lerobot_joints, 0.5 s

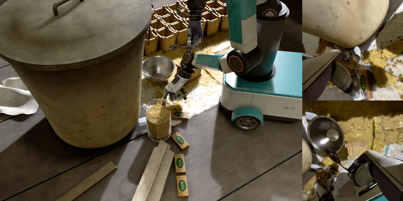R joints 49 59 -91 108 60 -20 140, 318 -105 226, 3 95 -30, -10 -30 -95, 0, tips 15 41 121, 24 54 121, 6 55 122, -8 29 64, -17 31 56. L joints 10 11 -37 83 -45 -72 89, 347 163 99, -14 21 -97, -81 -59 -1, 93, tips 15 10 122, 24 -103 119, 6 -105 123, -9 -31 79, -18 -32 70. Torso joints 6. Camera 182 1193 1204, 18 -67 -72, -98 -22 -4
{"right_j1.pos": 49.2, "right_j2.pos": 59.0, "right_j3.pos": -91.4, "right_j4.pos": 107.6, "right_j5.pos": 59.8, "right_j6.pos": -20.4, "right_j7.pos": 140.0, "right_grip.pos": 0, "right_thumb_x.pos": 15.2, "right_thumb_y.pos": 41.5, "right_thumb_z.pos": 120.8, "right_index_x.pos": 23.8, "right_index_y.pos": 53.8, "right_index_z.pos": 120.9, "right_middle_x.pos": 6.0, "right_middle_y.pos": 55.3, "right_middle_z.pos": 122.0, "right_ring_x.pos": -7.9, "right_ring_y.pos": 29.0, "right_ring_z.pos": 64.0, "right_little_x.pos": -17.2, "right_little_y.pos": 30.9, "right_little_z.pos": 56.3, "left_j1.pos": 10.2, "left_j2.pos": 11.0, "left_j3.pos": -37.3, "left_j4.pos": 82.8, "left_j5.pos": -45.4, "left_j6.pos": -71.7, "left_j7.pos": 88.7, "left_grip.pos": 100, "left_thumb_x.pos": 15.1, "left_thumb_y.pos": 10.1, "left_thumb_z.pos": 122.1, "left_index_x.pos": 24.0, "left_index_y.pos": -103.3, "left_index_z.pos": 119.2, "left_middle_x.pos": 5.7, "left_middle_y.pos": -104.6, "left_middle_z.pos": 123.4, "left_ring_x.pos": -8.6, "left_ring_y.pos": -31.4, "left_ring_z.pos": 78.7, "left_little_x.pos": -17.7, "left_little_y.pos": -32.2, "left_little_z.pos": 69.9, "t1.pos": 5.5}

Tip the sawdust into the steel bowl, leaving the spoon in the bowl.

{"right_j1.pos": 49.2, "right_j2.pos": 58.9, "right_j3.pos": -91.4, "right_j4.pos": 107.6, "right_j5.pos": 59.8, "right_j6.pos": -20.4, "right_j7.pos": 140.0, "right_grip.pos": 0, "right_thumb_x.pos": 16.8, "right_thumb_y.pos": 52.8, "right_thumb_z.pos": 115.6, "right_index_x.pos": 21.8, "right_index_y.pos": 45.8, "right_index_z.pos": 117.9, "right_middle_x.pos": 6.0, "right_middle_y.pos": 51.0, "right_middle_z.pos": 120.3, "right_ring_x.pos": -8.2, "right_ring_y.pos": 29.2, "right_ring_z.pos": 63.1, "right_little_x.pos": -17.0, "right_little_y.pos": 31.0, "right_little_z.pos": 57.4, "left_j1.pos": 10.2, "left_j2.pos": 11.1, "left_j3.pos": -36.7, "left_j4.pos": 84.1, "left_j5.pos": -43.4, "left_j6.pos": -72.0, "left_j7.pos": 91.1, "left_grip.pos": 100, "left_thumb_x.pos": 14.9, "left_thumb_y.pos": 9.5, "left_thumb_z.pos": 122.1, "left_index_x.pos": 23.6, "left_index_y.pos": -102.8, "left_index_z.pos": 119.5, "left_middle_x.pos": 5.7, "left_middle_y.pos": -104.8, "left_middle_z.pos": 123.3, "left_ring_x.pos": -8.6, "left_ring_y.pos": -31.2, "left_ring_z.pos": 78.1, "left_little_x.pos": -17.4, "left_little_y.pos": -32.2, "left_little_z.pos": 71.2, "t1.pos": 5.9}
